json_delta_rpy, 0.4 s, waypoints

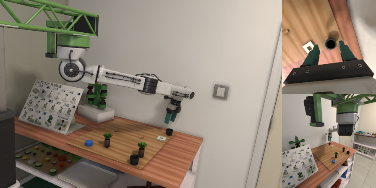R 892 -328 107, 4 18 -98, 97 -26 -1, 61. Base. Camera -458 -707 570, 89 40 -21, 43 -90 10

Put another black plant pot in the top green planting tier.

{"arm": {"position": {"x": 0.9, "y": -9.6, "z": -23.4}, "rotation": {"roll": -0.3, "pitch": -0.2, "yaw": 0.0}}, "base": {"forward": 0.4, "left": 0.2, "turn_left": 0.0}}
